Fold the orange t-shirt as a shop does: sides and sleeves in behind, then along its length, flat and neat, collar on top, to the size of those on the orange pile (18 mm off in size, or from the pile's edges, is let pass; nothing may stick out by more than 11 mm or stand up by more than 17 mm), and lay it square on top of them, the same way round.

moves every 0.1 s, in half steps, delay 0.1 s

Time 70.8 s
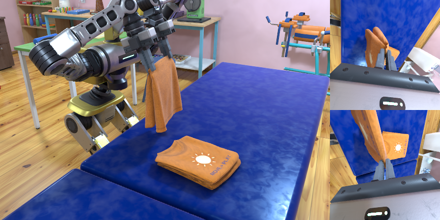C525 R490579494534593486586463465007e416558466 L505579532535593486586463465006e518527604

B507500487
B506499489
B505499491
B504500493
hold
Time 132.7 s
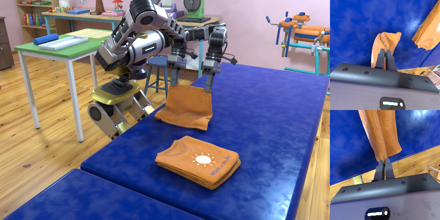C525 R510623571483593468457464417005e485537537 L547623553484594469457465417006e568577641

R514540530503500498500 L516540530503500498500
R514542530503500498500 L516542530
R516542530 L516542530502500499500
R516540530502500499500 L515540531
R515538531503500498500 L514540530503500498500e506512525
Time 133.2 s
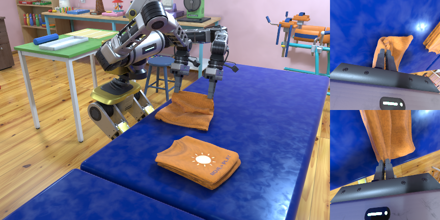C525 R515634579485594470456467416005e495542544 L551634561485594471456467416006e571582649

R514538530 L515538528e505510524
R514536527503500498500 L514536527504500499500e503510522
R513534525506500498500 L513534525506500498500
R509528520508500497500 L509526520505500497500
R509522516 L507522517505500497500
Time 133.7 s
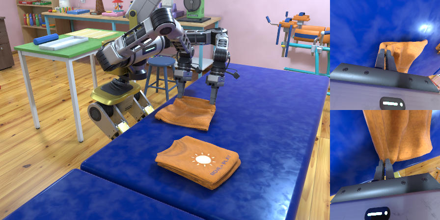C525 R518644586486596474456470415005e500549549 L555644568486596474456471415006e572585654

R506516513505500497500 L506516513505500497500
R504512509 L506512508
hold
L501502502503500500500
hold
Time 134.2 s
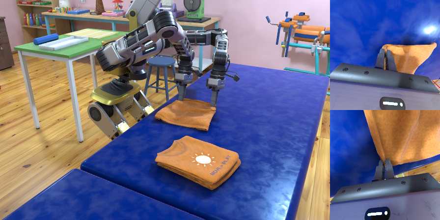C525 R520647589488596477455474414005e502550550 L556647570488596477456474414006e572586654

hold
hold
R500500500500500500531 L500500500499500498531
hold
L500500500500500500500
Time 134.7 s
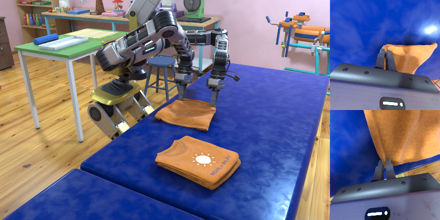C525 R519647589488596477455474414036e502550550 L556647570488597477455474414026e572585654

hold
hold
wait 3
R501498502
R502496503 L502496503
R503490505 L503490505
